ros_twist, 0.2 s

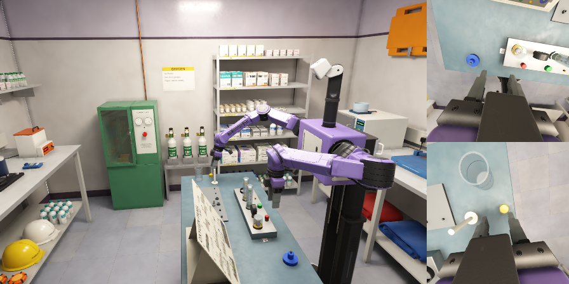R 597 -421 83, 27 1 -96, 3 -100 0, 44. L 401 259 213, 1 0 -100, 0 -100 0, 48. Base. Camera 727 1163 792, -8 -95 -32, -100 9 -1

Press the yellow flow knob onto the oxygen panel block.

right_twist: {linear: {x: 0.020, y: -0.025, z: -0.077}, angular: {x: 0.00, y: 0.00, z: 0.00}}
right_gripper: {position: 0.044}
left_twist: {linear: {x: 0.000, y: 0.000, z: 0.000}, angular: {x: 0.00, y: 0.00, z: 0.00}}
left_gripper: {position: 0.048}
cmd_vel: {linear: {x: 0.000, y: 0.000}, angular: {z: 0.00}}
